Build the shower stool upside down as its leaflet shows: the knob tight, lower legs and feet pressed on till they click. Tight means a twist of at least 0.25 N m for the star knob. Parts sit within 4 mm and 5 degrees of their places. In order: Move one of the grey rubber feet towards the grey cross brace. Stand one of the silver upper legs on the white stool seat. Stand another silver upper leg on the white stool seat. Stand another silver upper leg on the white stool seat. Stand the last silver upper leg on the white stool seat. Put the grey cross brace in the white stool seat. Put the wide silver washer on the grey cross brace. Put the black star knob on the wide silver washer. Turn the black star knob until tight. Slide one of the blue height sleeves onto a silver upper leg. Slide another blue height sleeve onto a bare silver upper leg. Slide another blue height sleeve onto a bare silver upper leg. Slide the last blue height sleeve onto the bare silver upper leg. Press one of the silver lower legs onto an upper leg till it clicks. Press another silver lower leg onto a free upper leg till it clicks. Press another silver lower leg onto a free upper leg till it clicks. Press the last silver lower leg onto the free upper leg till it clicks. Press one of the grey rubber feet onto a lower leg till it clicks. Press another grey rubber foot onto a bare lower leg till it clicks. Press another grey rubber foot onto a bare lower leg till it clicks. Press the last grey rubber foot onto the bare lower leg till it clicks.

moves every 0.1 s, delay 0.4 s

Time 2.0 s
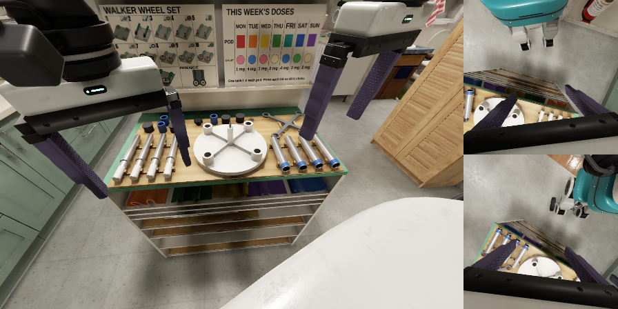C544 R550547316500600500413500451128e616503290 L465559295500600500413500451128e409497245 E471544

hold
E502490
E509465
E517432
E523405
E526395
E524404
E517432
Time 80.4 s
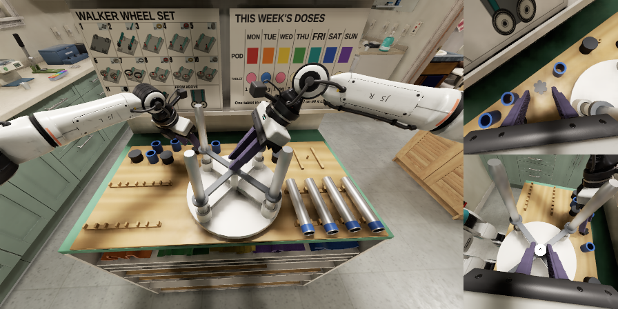C544 R502586329444583496493500600028e604535292 L463609374519591538589500454058e404544288 E497544

hold
R500503500
R500504501500501500500
R500504501
R500504500
R500504500
R500504500
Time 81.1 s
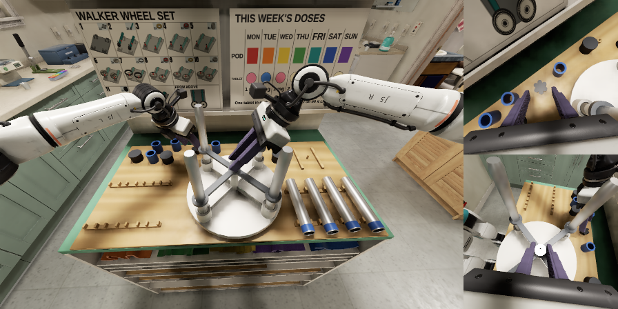C544 R502588329444583497494500600028e604536292 L463609374519591538589500454058e404544288 E497544

R500503500
hold
hold
hold
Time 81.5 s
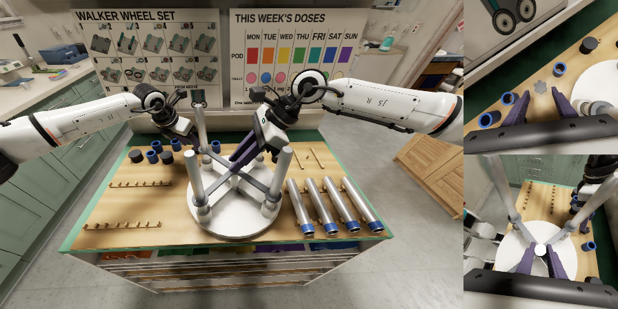C544 R502589329444583497494500600028e604536292 L463609374519591538589500454058e404544288 E497544

hold
R500500500500500500518
Re500497500
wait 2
R501500500 L500503501
R501499500 L501505502
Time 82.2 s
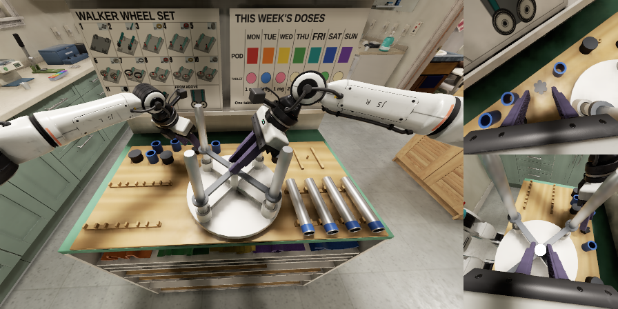C544 R502590329444583497494500600030e604536292 L463609374519591538589500454058e404544288 E497544

R502496500 L503511505
R504493500 L504519508500501500500
R505493500 L505522509
R504495500 L504519508
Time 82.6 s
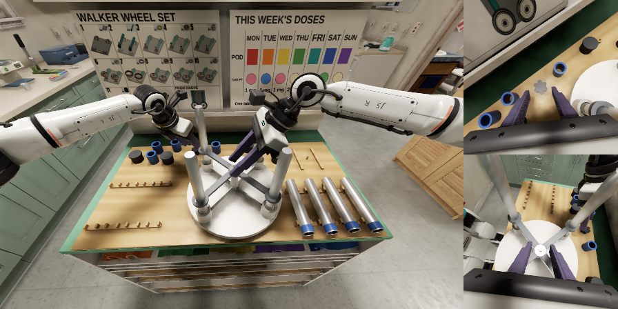C544 R502591329444583497494500600046e604537292 L463610374519591538589500454058e405544288 E497544

L503513506500500500460
L502508503500500500460
L500504502501500500460
hold
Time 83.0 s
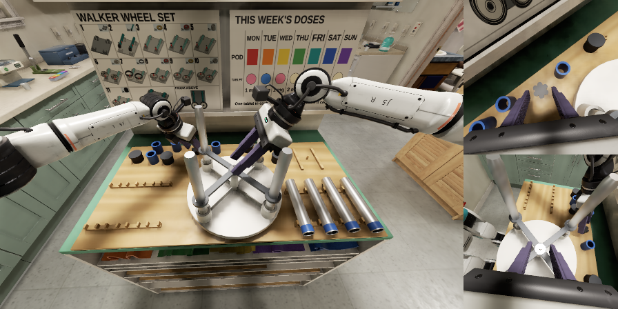C544 R504588329444583497494500600046e605536291 L465618377520591537588500453058e410549291 E497544

R500500500 L500500500500500500460
L500500500500500500490
L501500500500500500490
L500500500500499500490
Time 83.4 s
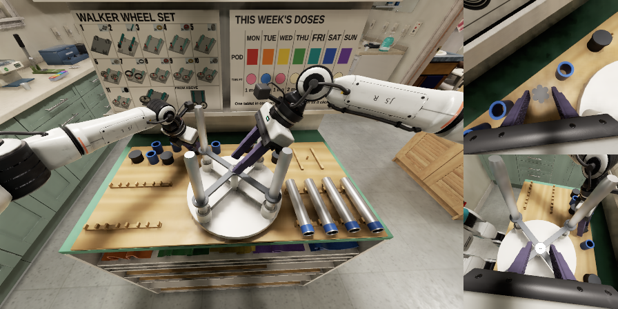C544 R504587329444583497494500600046e606536291 L465621379520591537588500453049e411550291 E497544

hold
hold
hold
hold
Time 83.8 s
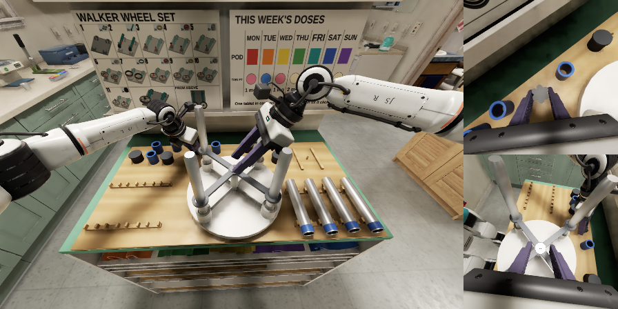C544 R504587329444583497494500600046e606536291 L465621379520591537588500453038e411550291 E497544

R503498501499501499500 L500497500
R507496501498503498500 L500492500500501500500
R518493501497507496500 L501480500500504500500
R529491502496511495500 L503468499500508500500
R536495503494514493500 L505457499500512500500
R540501503493516492500 L508451499499515500500
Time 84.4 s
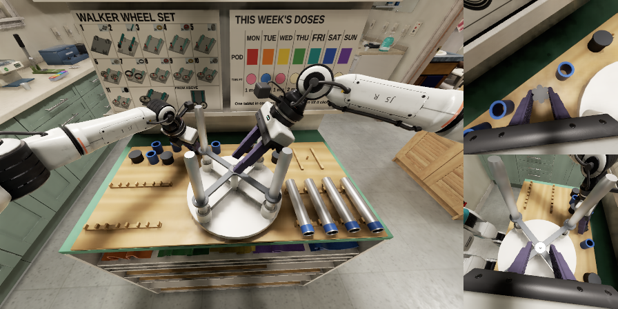C544 R506587329445584497496501600046e606535291 L465620379520591537588500453038e411549291 E497544

R542506502493516492500 L511448498499516500500
R542508501493516492504 L515448497500516500500
R541510500493516492500 L519449495500516500500
R539511499493516492500e512495487 L522452492500516500500
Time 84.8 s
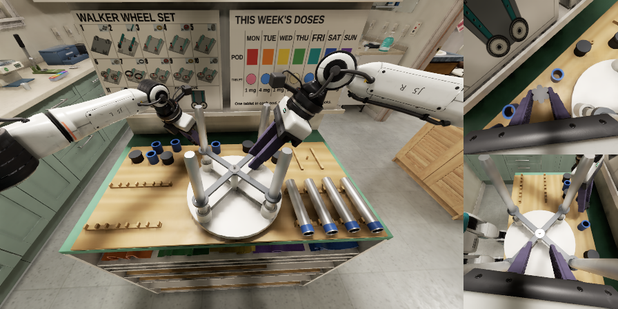C544 R518585330452588500514508599046e610532288 L467605379525591535581500442038e410545291 E497544

R538511498493515492500 L527456487500516500500
R538511498493515492500 L530460482500516500500
R538511498493516492500 L533467476500516500500
R538511497493516492500 L534475470500516500500
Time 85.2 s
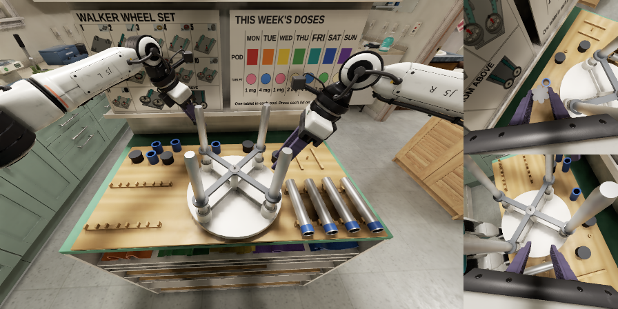C544 R539589330464593501542515589050e619530280 L475579376533591526562500421038e417532294 E497544

R537510496493516492500 L533486463499515500500
R537510497493516492500 L530497457499514499500
R538510497493516492500 L526508454500513499500
R538510496493516492500 L521516454499512500500
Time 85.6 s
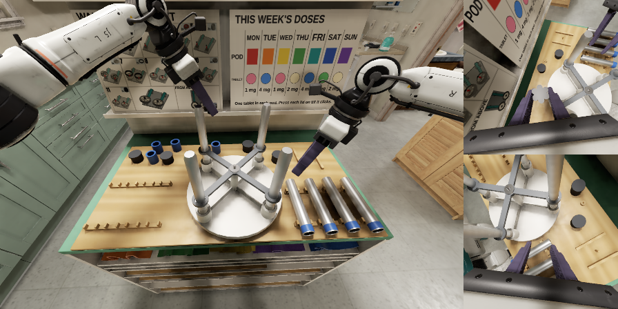C544 R555594329475597498564518575050e623530275 L489565366538591518541500409038e423525295 E497544

R538509496493516492500e504498494 L515523455499511500500
R538510496493515492500 L511529459499510499500
R538510497494515492500 L506531467499508499500
R537511497493516492500 L503530475499506500500
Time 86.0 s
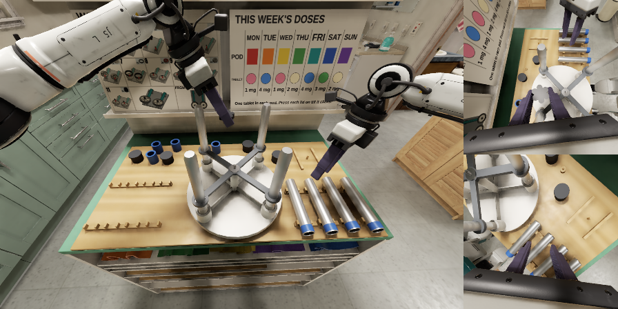C544 R572598328485599492582517554050e626531272 L501567346541591510522501402038e418528294 E497544

R535511498493516491500 L501524485499505500500
R531511498493515491500 L500517493499503500500
R525511497494514492500 L500510497499502500500
R518511497495513494500 L500505499500501500500
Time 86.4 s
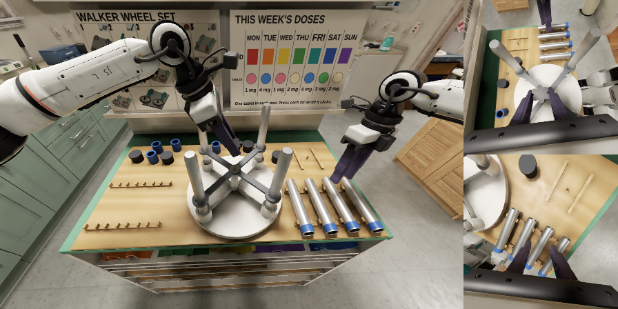C544 R589602326494599484594511531050e627531270 L505579331542591504509500400038e412536292 E497544

R510507498497509496500
R504504499498504497500
hold
hold
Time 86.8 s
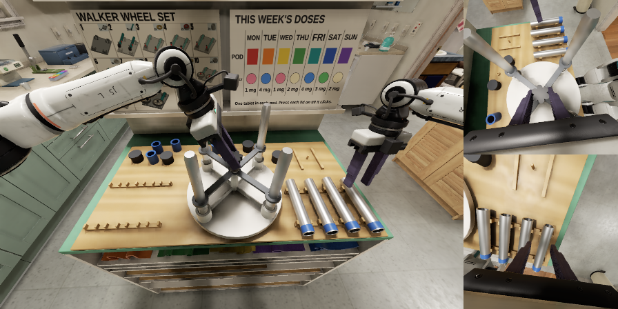C544 R600607325500597476600502509050e626533272 L505585329542591502506499400038e412538292 E497544

hold
hold
hold
hold
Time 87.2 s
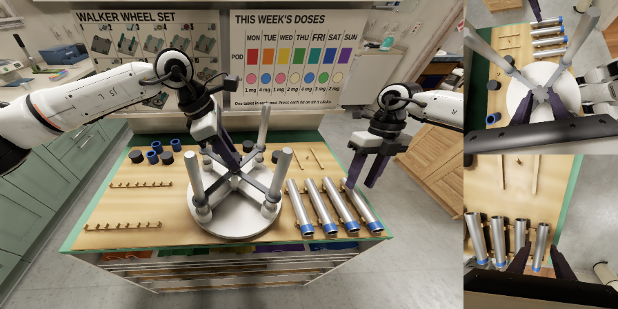C544 R601608325502597474600500505050e625533272 L505585329542591502506499400038e411539292 E497544

hold
L500501500
L500503500501500499500
L501506500
L500507500
L500507500500500499500
L500506500
L500504500
L500503500
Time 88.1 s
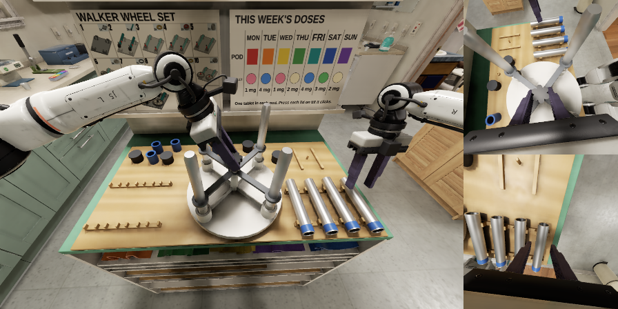C544 R601608325502597474600500505050e625533272 L505586329543590503506500400038e411540292 E497544

hold
hold
L500502500500500500516
hold
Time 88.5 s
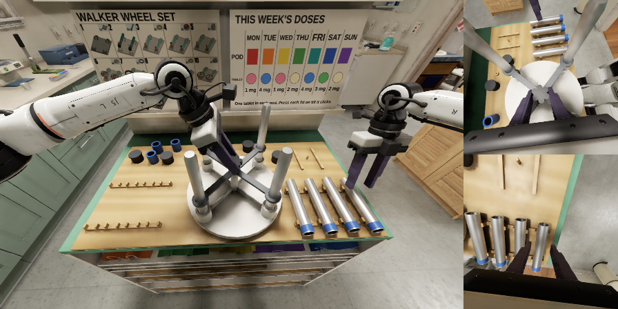C544 R601608325502597474600500505050e625533272 L505589329544590503506500400038e410541292 E497544

hold
hold
L500500500500500501500
L500499500500500503500
L500499500500500507500
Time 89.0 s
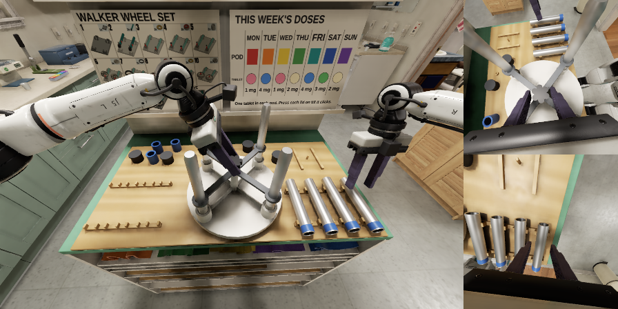C544 R601608325502597474600500505050e625533272 L505589329544590503506500400054e410541291 E497544

L499499500499500512500
L499499500499500516500
L499499500499500517500
L499500500499500517500
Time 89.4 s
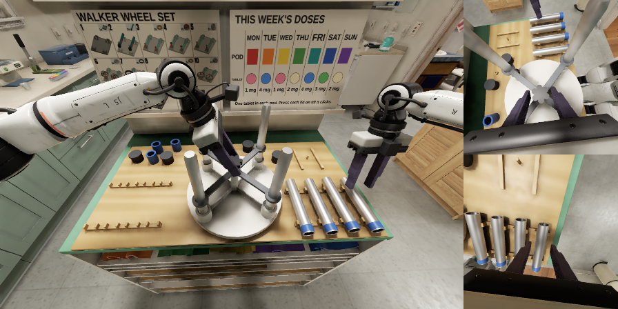C544 R601608325502597474600500505050e625533272 L505589329539592503506500400054e413539293 E497544

L499501500500500517500
L499502500500500514500
L499501500500500509500
L499500500500490505500
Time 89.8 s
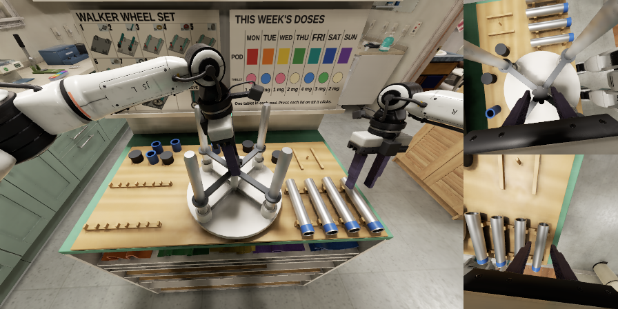C544 R601608325502597474600500505050e625533272 L504589329515599501506500400054e427532296 E497544

L499500500500473502500
L500500500500459500500e499495499
L500500500500451499500
L500500500500447499500
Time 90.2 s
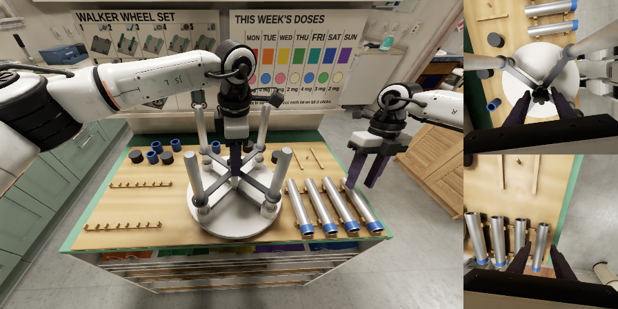C544 R601608325502597474600500505050e625533272 L504589329500600500512500401054e436528297 E497544

L500500500500446500500
L501500500500445500500
L501500500500445500500
L500500500500446500500
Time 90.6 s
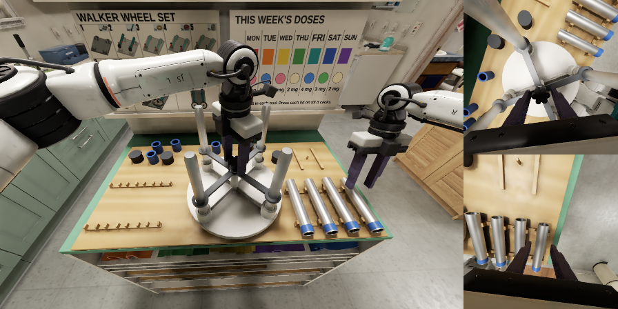C544 R601608325502597474600500505050e625533272 L504589329500600500566500425054e436527297 E497544

L500500500500446500500
L500500500500445500500
L500500500500445500500
L500500500500446500500
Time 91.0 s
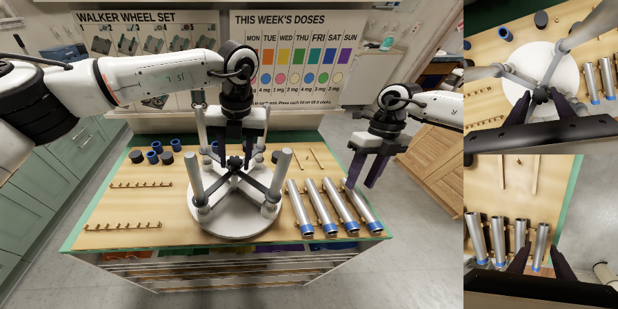C544 R601608325502597474600500505050e625533272 L504589329500600500600500509054e436525297 E497544

L500500500500446500500
L500500500500448500500
L500500500500453500500
L500500500500467500500
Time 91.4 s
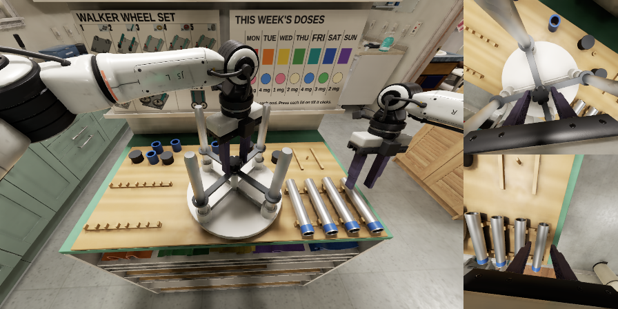C544 R601608325502597474600500505050e625533272 L504589329500600500560500580054e436523297 E497544

L500500500500485500500
hold
hold
hold
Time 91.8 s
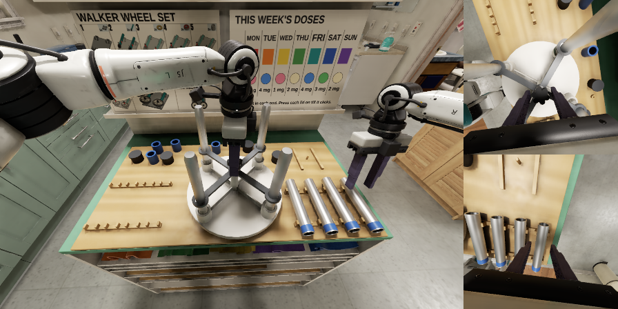C544 R601608325502597474600500505050e625533272 L504589329500600500497500600054e436522296 E497544

hold
L500500500500500500476
hold
hold
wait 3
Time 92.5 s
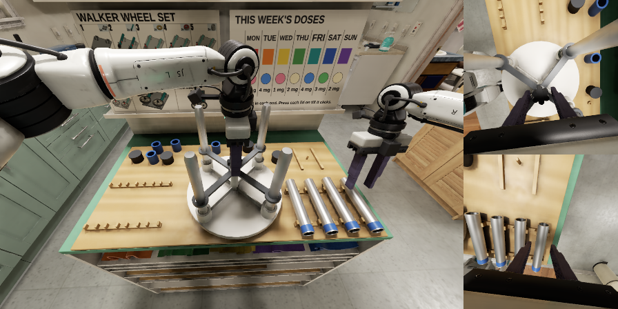C544 R601608325502597474600500505050e625533272 L504589329500600500494500600054e436522296 E497544

L500500500500511500500
L500500500500530500500
L500500500500544500500
L500500500500551500500
L500500500500554500500
